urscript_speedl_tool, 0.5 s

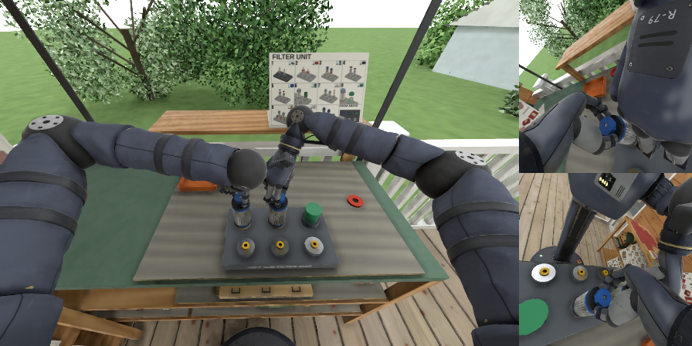R 58 393 333, 0 100 0, -58 0 -81, 32, tips 16 23 124, 26 70 125, 5 71 125, -10 43 56, -22 42 51. L -57 394 330, 0 100 0, 45 0 -89, 33, tips 16 -22 125, 23 -70 125, 4 -69 125, -10 -43 56, -22 -41 51. Base. Head 3 42. Camera 1409, 0 67 74, 100 0 0

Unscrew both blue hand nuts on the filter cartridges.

speedl(in_tool([0.001, 0.000, -0.001, -0.01, 0.00, 1.94]), a=5) # right
rq_move(141) # right
set_thumb([-0.003, -0.011, -0.001]) # right
set_index([-0.004, 0.009, 0.000]) # right
set_middle([0.002, 0.006, 0.000]) # right
set_ring([0.001, -0.005, 0.019]) # right
set_little([0.001, -0.005, 0.016]) # right
speedl(in_tool([0.001, 0.001, 0.000, -0.01, 0.00, 1.94]), a=5) # left
rq_move(140) # left
set_thumb([-0.002, 0.006, -0.001]) # left
set_index([0.002, -0.008, 0.000]) # left
set_middle([0.002, -0.007, 0.000]) # left
set_ring([0.001, 0.006, 0.013]) # left
set_little([0.000, 0.002, 0.014]) # left
set_base([0.000, 0.000, 0.000])
set_head([0.00, 0.00])
